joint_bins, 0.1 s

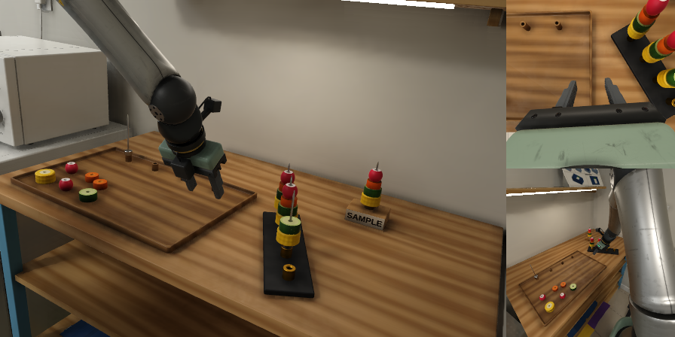R joints 30 29 -23 111 63 39 78, 468 -349 104, 50 2 -87, 6 -100 1, 53. Torso joints 533. Base. Camera -179 -795 454, 82 44 -36, 49 -86 8

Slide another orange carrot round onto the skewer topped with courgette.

124 123 132 135 129 125 122 123 128 128 128 128
